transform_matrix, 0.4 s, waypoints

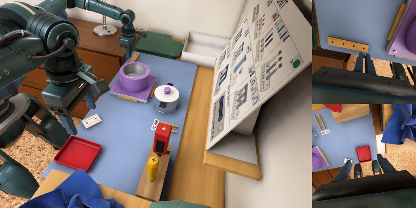R 431 -53 291, 1 1 -100, 1 -100 -1, 76. L 292 569 77, -1 0 -100, 0 -100 0, 8. Base. Camera 668 -297 654, -15 68 -71, 96 28 7
right matrix: 1.000 0.007 0.007 0.431 0.007 -1.000 0.006 -0.053 0.007 -0.006 -1.000 0.291; gripper: 0.076
left matrix: 1.000 -0.001 -0.009 0.292 -0.001 -1.000 -0.003 0.569 -0.009 0.003 -1.000 0.077; gripper: 0.008
base: 0.000 0.000 0.000

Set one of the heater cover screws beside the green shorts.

right matrix: 1.000 0.007 0.006 0.431 0.007 -1.000 0.006 -0.053 0.006 -0.006 -1.000 0.291
left matrix: 1.000 -0.001 -0.008 0.296 -0.001 -1.000 0.003 0.659 -0.008 -0.003 -1.000 0.071; gripper: 0.000
